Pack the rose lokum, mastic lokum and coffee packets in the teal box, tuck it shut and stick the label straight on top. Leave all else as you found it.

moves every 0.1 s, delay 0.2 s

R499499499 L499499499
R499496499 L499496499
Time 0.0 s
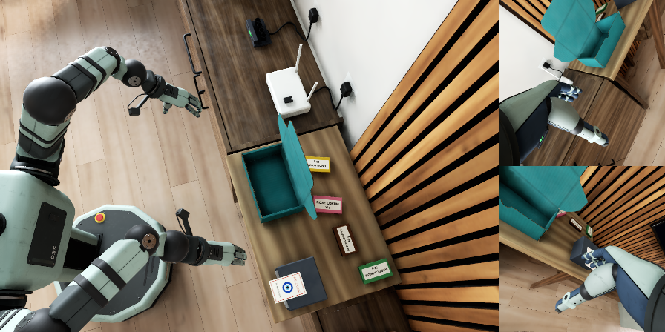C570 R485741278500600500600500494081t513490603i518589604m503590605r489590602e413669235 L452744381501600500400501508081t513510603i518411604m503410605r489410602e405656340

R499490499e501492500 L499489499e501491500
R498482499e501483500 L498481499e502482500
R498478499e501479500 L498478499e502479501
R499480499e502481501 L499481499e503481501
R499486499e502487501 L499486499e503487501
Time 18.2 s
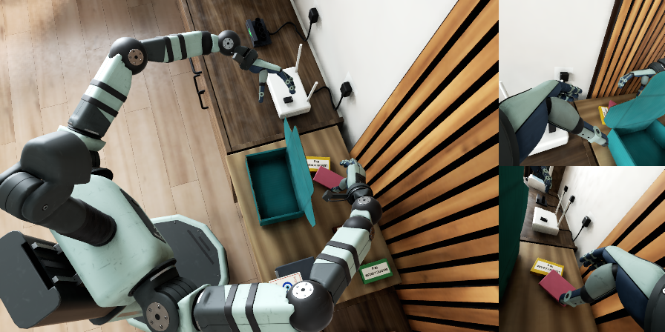C570 R566751332475593525542487590070t512498604i517581606m504581606r489581602e528681246 L523735389525550417404500471081t513510603i518411604m503410605r489410602e426692392

R500522505503504498500
R498515504
R498508503
R498503501500500499500
hold
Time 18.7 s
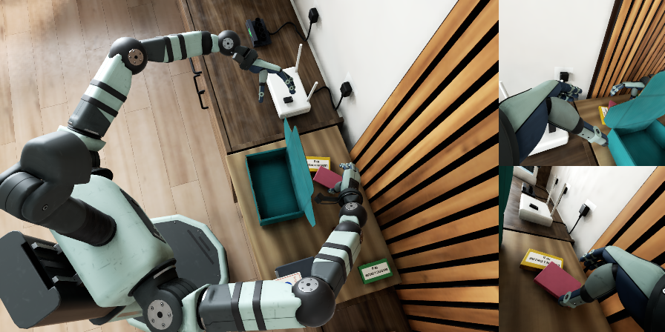C570 R568765336481593533549480585073t512496604i517582606m504582605r489582602e531689248 L523735389525550417404500471081t513510603i518411604m503410605r489410602e426692392

hold
hold
R499504500501500500500
R499509501501501499500
R499517502502501498500
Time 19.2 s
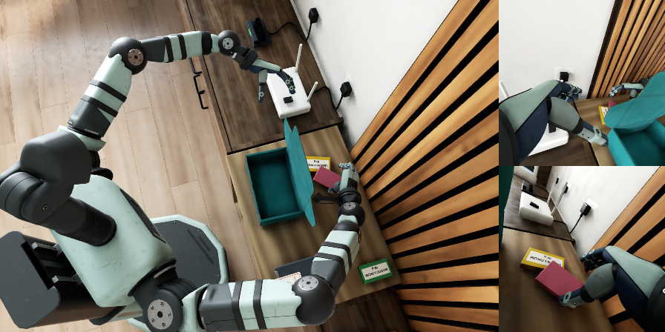C570 R568766336482593533549480585073t512496604i517582606m504582605r489582602e531690249 L523735389525550417404500471081t513510603i518411604m503410605r489410602e426692392

R498522503502501498500
R498521504
R497516505501500500500
R497510504
R498505502
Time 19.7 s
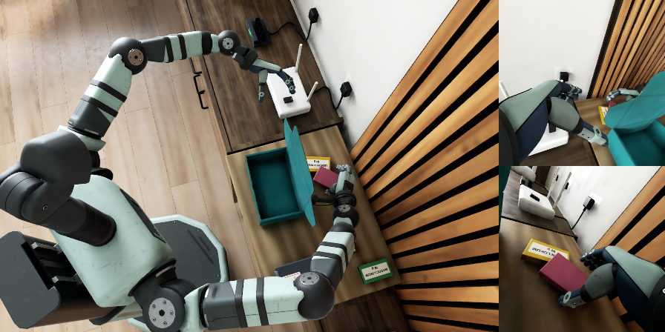C570 R568775338484592535550477584073t512496604i517582606m504582605r489582602e532696251 L523735389525550417404500471081t513510603i518411604m503410605r489410602e426692392

Rt500502501
R498505500
Rt501503501
hold
Rt501503500i500499500m500499500r500497500
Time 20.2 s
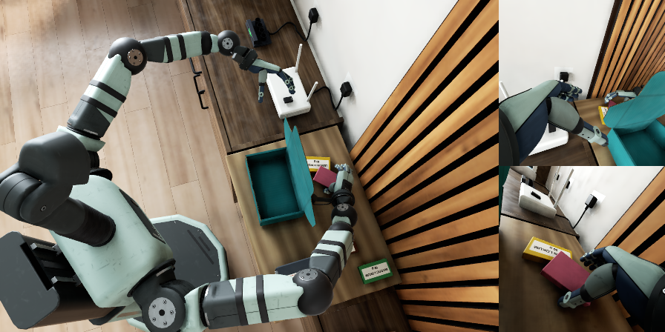C570 R567777339484592536549476584074t512495604i517582606m504582605r489582602e533698253 L522735389525550417404500471081t513510603i518411604m503410605r489410602e426692392

Rt501506500i500496500m500495500r500494500
Rt501509500i500493500m500492500r500491500
Rt501512501i500491500m500490500r500490500
Rt500515501i500490500m500489500r500489500
Rt499514501i500490500m500489500r500489500
Rt499513500i500489500m500489500r500495500
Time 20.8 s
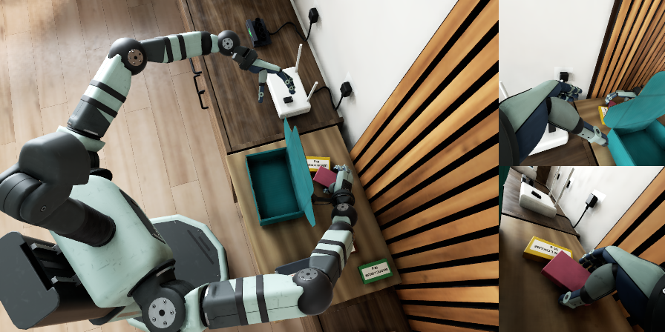C570 R567777339484592535549477584063t513498604i517574606m504574605r490572602e532698253 L522735389525550417404500471081t513510603i518411604m503410605r489410602e426692392

Rt499499500i500495500m500498500r500501500
Rt499504500i500499499m500499499r500499500
Rt499513500i500495499m500497499
Rt500521498i500491498m500495498r500498500
Rt500523498i500490499m500494499r500497500
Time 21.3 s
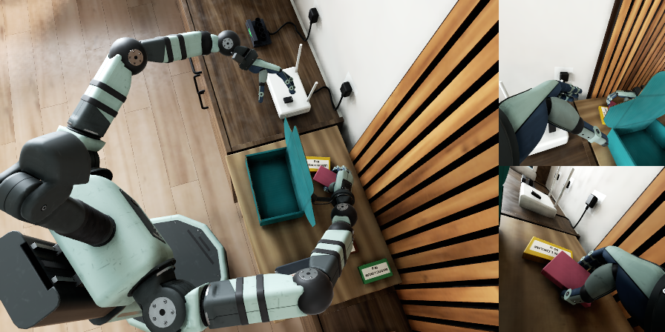C570 R567777339484592536549476584049t514504605i517565605m504565605r489565602e533698253 L522735389525550417404500471081t513510603i518411604m503410605r489410602e426692392

Ri500489498m500493498
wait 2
R499500499
R500495498501501500500
R503484496503503503500
R506472494505506507500
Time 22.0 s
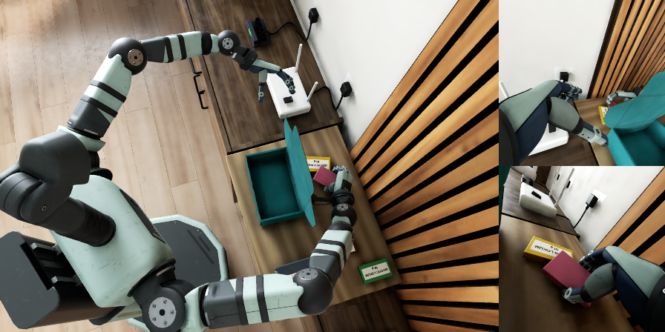C570 R567777339484592535549477584047t514505605i518564605m503565605r489565602e533698253 L522735389525550417404500471081t513510603i518411604m503410605r489410602e426692392

R508467490507508510500
R509469487508510512500
R510473485508511513500
R509475484508510513500
R506476481507510514500e498502474
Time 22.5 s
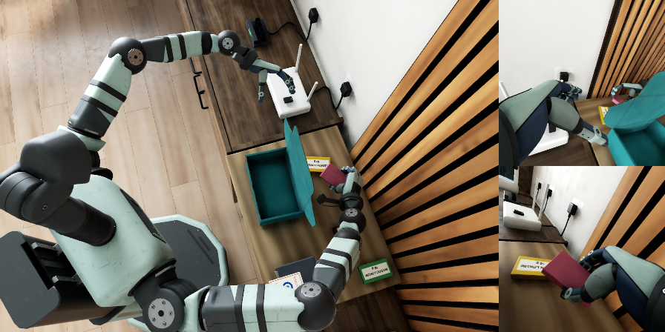C570 R571765335476585546562477575047t514505605i518564605m503565605r489565602e532694244 L522735389525550417404500471081t513510603i518411604m503410605r489410602e426692392

R502476479507511514500
R498474474507511514500
R493471469506511513500
R486469464504510513500
R479468463502509512500
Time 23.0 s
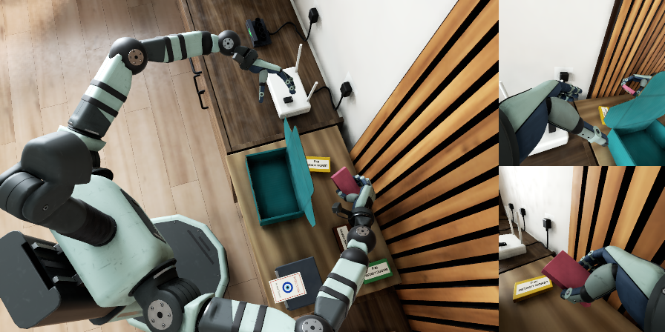C570 R573751325467570563580486558047t514505605i518564605m503565605r489565602e530693228 L523735389525550417404500471081t513510603i518411604m503410605r489410602e426692392

R472470463499507510500
R468472464496505509500
R463474468493503508500e480516467
R460475473490502507500e486520476
R457477478487500507500e493507491
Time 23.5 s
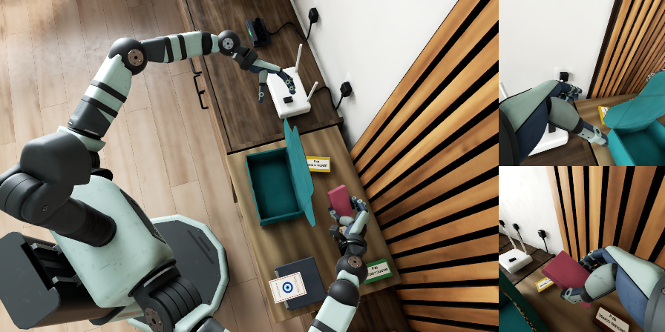C570 R562735306464562570590502544047t514505605i518564605m503565605r489565602e518693202 L523735389525550417404500471081t513510603i518411604m503410605r489410602e426692392

R456480485483499506500e500490502
R457486495481499504500
R459496505480499502500
R462508517481500498500t500523497m500494499r501496499
R466519527482501495500
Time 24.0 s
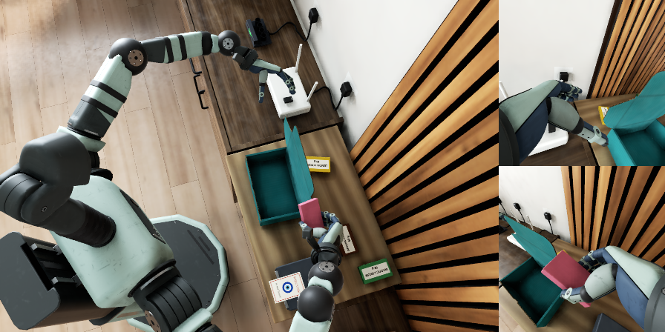C570 R540725296458573554589522539047t514505605i518564605m503565605r489565602e514694197 L523735389525550417404500471081t513510603i518411604m503410605r489410602e426692392

R472528533486502492500
R479534535490503490500
R484538534493504488500
R487540533496504488500
R489542532497504488500
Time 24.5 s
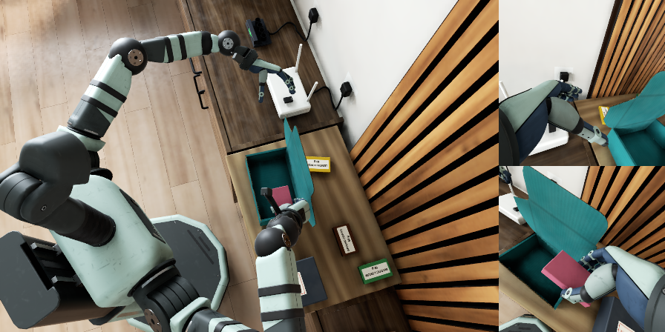C570 R525737309468590531593522530047t514505605i518565605m503565605r490565602e518670222 L523735389525550417404500471081t513510603i518411604m503410605r489410602e426692392

R492544531498504488500
R493545528499503489500
R495545523500503490500
R496539516500502493500
R497531510500501495500
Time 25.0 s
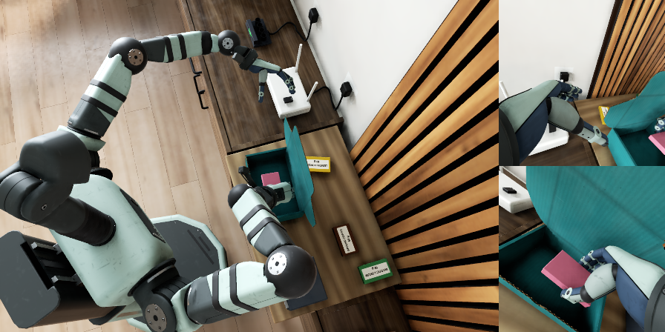C570 R520760326490596528597504523047t514505605i518565605m503565605r490565602e518668265 L522735389525550417404500471081t513510603i518411604m503410605r489410602e426692392

R499522504500501497500e500522521
R500516501
R500510500
R500506499501500499500
hold
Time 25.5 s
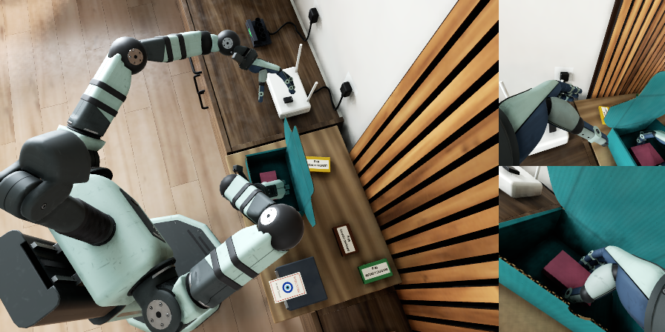C570 R519776332498596527598496520047t514505605i518565605m503565605r490565602e517680283 L522735389525550417404500471081t513510603i518411604m503410605r489410602e426692392

hold
hold
hold
R500500498
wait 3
Rt499511499i500494499m500496499r500499500
Rt500501500i500499500m500499500r500499500
Rt500499500i500501500m500501500r500501500
hold
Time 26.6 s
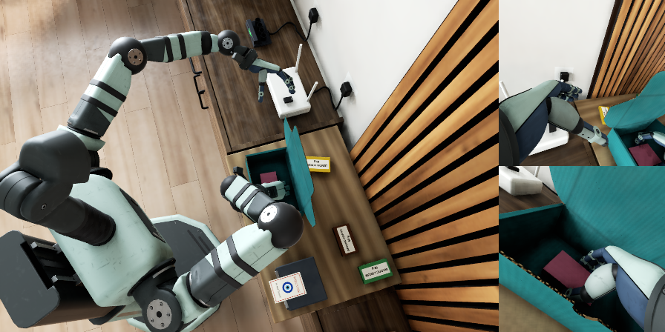C570 R519778332499596528598495520047t514505604i518565605m503565605r490565602e517681284 L522735389525550417404500471081t513510603i518411604m503410605r489410602e426692392

Ri500502500m500502500r500502500
Rt500500501m500502500r500502500
Rt500496500i500505500m500507500r500507500
Rt499493500i500511500m500515500r500513500
R500500499t499492499i500513500m500519499r500517500
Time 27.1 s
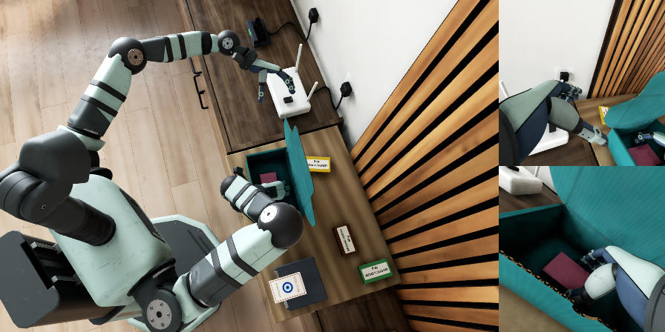C570 R519778332499596528598495520051t514503605i518567605m503566605r490566602e517681284 L522735389525550417404500471081t513510603i518411604m503410605r489410602e426692392

Rt499495500i500510500m500516499r499515499
Rt500499500m500506499r499505500
Rt500502500m500498500r500499500
R499498499t500503500m500495501
R499494499
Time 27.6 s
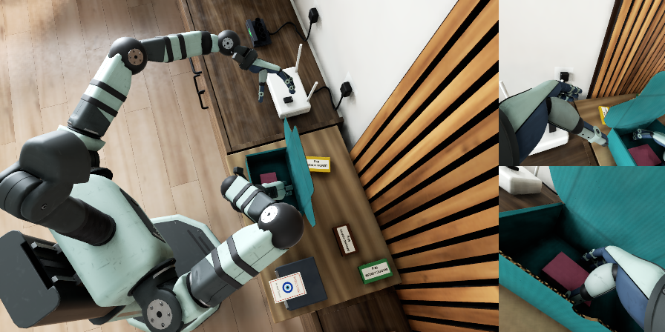C570 R520778332499596528598495520078t513494604i518582605m503587604r489585601e517681284 L522735389525550417404500471081t513510603i518411604m503410605r489410602e426692392

R499486497499500500500
R500475495498499501500m500499500
R501464492497497501500
R501454488496495502500
R502450483495494502500
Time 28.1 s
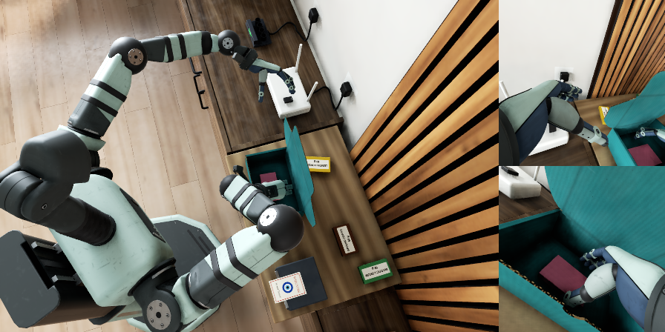C570 R520773331498596527598496521072t513497605i518582605m503582605r490583602e516676280 L522735389525550417404500471081t513510603i518411604m503410605r489410602e426692392

R503450479493492502500e499474448
R503451477492490502500
R504452475492489503500
R503455473492487503500
R502460470493484502500
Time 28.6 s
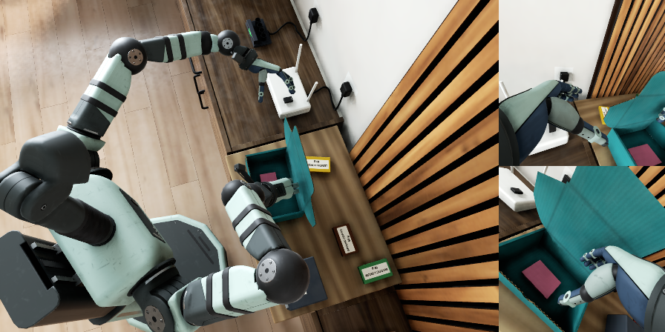C570 R521747322493599515594501533072t513497605i518582605m503582605r490583602e515660255 L522735389525550417404500471081t513510603i518411604m503410605r489410602e426692392

R502466470494483501500
R503475472496482500500
R505484475497481500500e503518461
R508491476498481500500
R512496478500481499500e508529468
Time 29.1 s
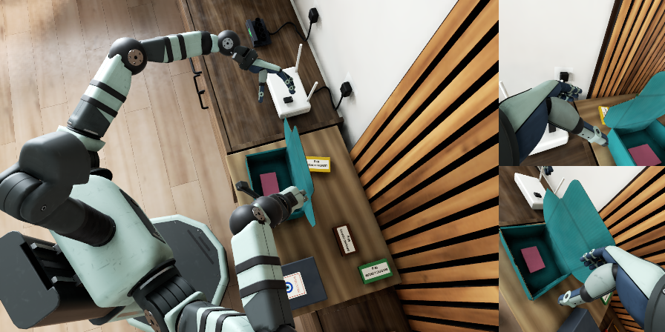C570 R523728306489599501581509558072t513497605i518582605m503582605r490583602e511659227 L522735389525550417404500471081t513510603i518411604m503410605r489410602e426692392

R517500480501482498500e511534472
R523504480501482498500e509534476
R530506481501481497500e506531480
R536508482502481496500
R540511482502482496500
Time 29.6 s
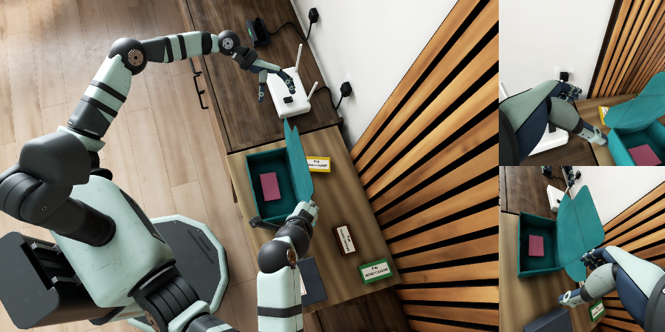C570 R531726295491600497557508582072t513497605i518582605m503582605r490583602e515675209 L523735389525550417404500471081t513510603i518411604m503410605r489410602e426692392

R542515482502482496500
R543519481501482495500
R543522481501482494500
R541525481501483494500
R540527481501483494500
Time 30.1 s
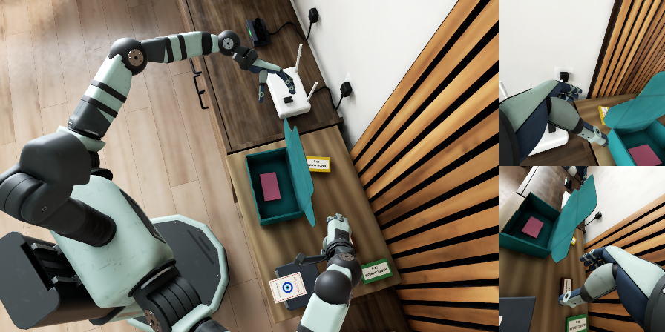C570 R553734285498600498527503596072t513497605i518582605m503582605r490583602e517687204 L523735389525550417404500471081t513510603i518411604m503410605r489410602e426692392

R538529481501483494500
R536531481501484494500
R535533481501484495500
R532534482500485495500
R529534484500487495500
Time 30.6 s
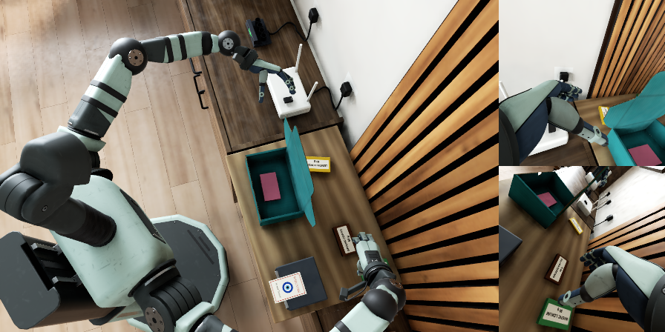C570 R575749275507600501496500600072t513497605i518582605m503582605r490583602e522689210 L523735389525550417404500471081t513510603i518411604m503410605r489410602e426692392

R522529487500490496500
R513521492500494497500
R505511497500497498500
R501504499
hold
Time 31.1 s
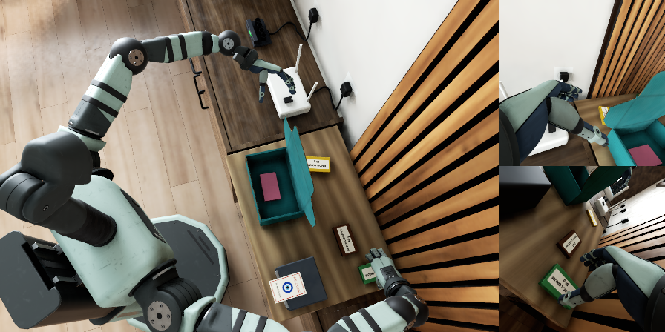C570 R590766268513599503475500597072t513497605i518582605m503582605r490583602e529695223 L523735389525550417404500471081t513510603i518411604m503410605r489410602e426692392

hold
hold
R498498500
R498499500
R499503500
R501508500
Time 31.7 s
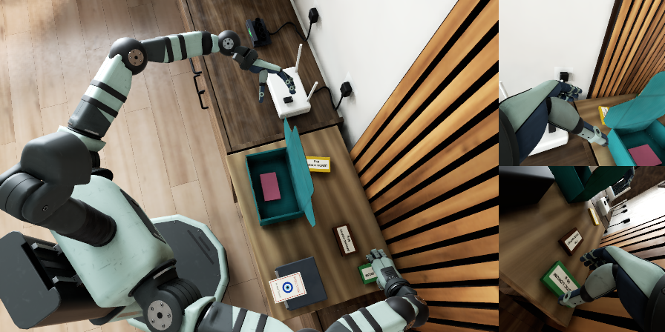C570 R591767267513599503474500597072t513497605i518582605m503582605r490583602e529696224 L523735389525550417404500471081t513510603i518411604m503410605r489410602e426692392

R503515501500499500500
R504521501
R503520501500499500500
R501516501
R500510501
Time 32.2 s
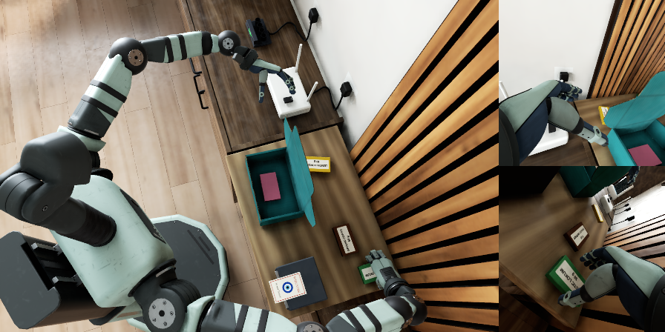C570 R593775268513599503473500596072t513497605i518582605m503582605r490583602e531700227 L523735389525550417404500471081t513510603i518411604m503410605r489410602e426692392

R499505500
hold
hold
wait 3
R497498501
hold
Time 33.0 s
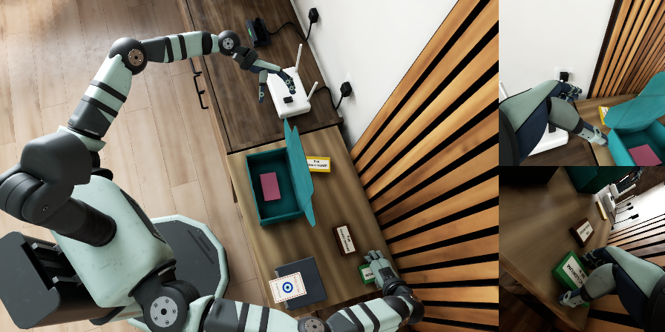C570 R593780268513599504473500596072t513497605i518582605m503582605r490583602e532704229 L523735389525550417404500471081t513510603i518411604m503410605r489410602e426692392

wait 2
Rt500503500i500497500m500496500r500495500
Rt500507500i500493500m500493500r500492500
Rt500510500i500491500m500490500r500490500
Rt500511500i500490500m500490500r500489500
Rt500511500i500489500m500489500r500489500
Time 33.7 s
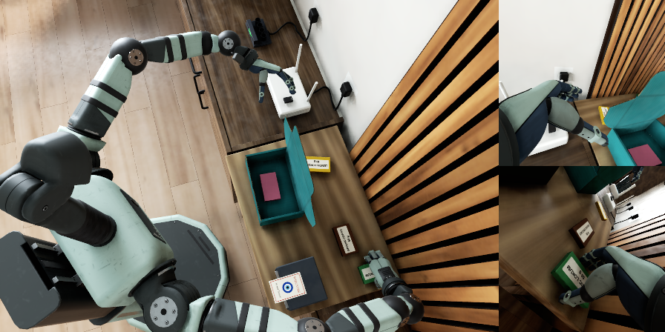C570 R593779268513599504473500596065t513500605i518578605m503578605r490578602e532704229 L523735389525550417404500471081t513510603i518411604m503410605r489410602e426692392

Rt500511500i500489500m500489500r500489500
Rt500502500i500499500m500501500r500500501
Rt500511499i500498499m500501499r500499500
Rt500519498i500495499m500499499
Rt500519498i500492499m500496499
